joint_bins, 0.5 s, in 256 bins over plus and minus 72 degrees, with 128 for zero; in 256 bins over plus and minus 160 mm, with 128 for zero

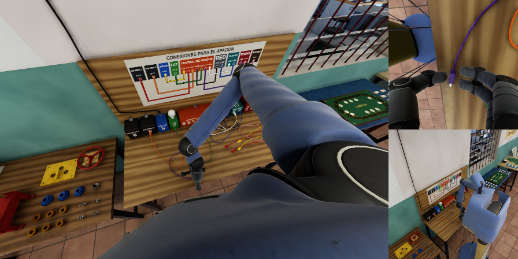R joints 76 25 -128 134 -66 -38 -154, 337 -122 21, -1 -2 -100, 98 -18 -1, 24, tips 0 -24 159, 15 23 160, -15 23 160. Torso joints 872. Base. Head -20 54. Camera 125 -30 878, 55 -20 -81, -34 -94 0

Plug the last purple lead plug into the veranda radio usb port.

125 129 127 124 130 126 124 40 128 128 128 128 128 128 128 128 128 128 128 128 128 128 128
